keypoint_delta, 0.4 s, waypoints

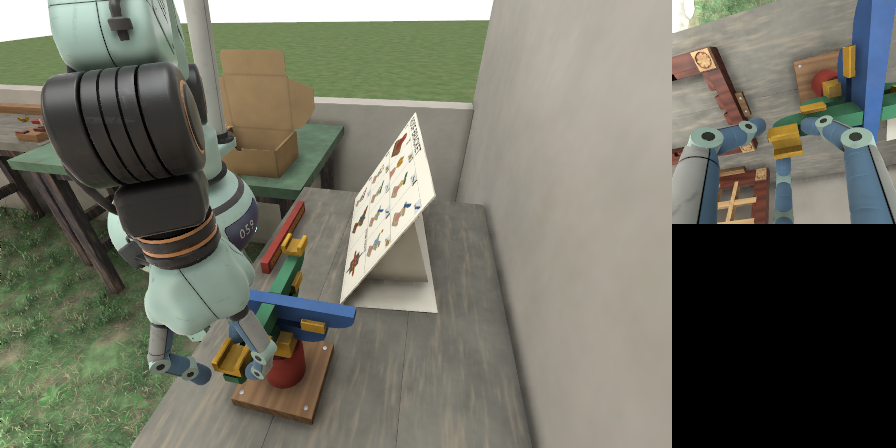R -122 323 216, 5 100 -2, 84 -3 54, 45, tips 0 -31 146, 26 14 146, -26 14 146. Base. Camera 527, -1 57 82, 100 3 0

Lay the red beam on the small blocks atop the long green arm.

R499477501497501497504500502t500500500i501501500m499501500 B500500500
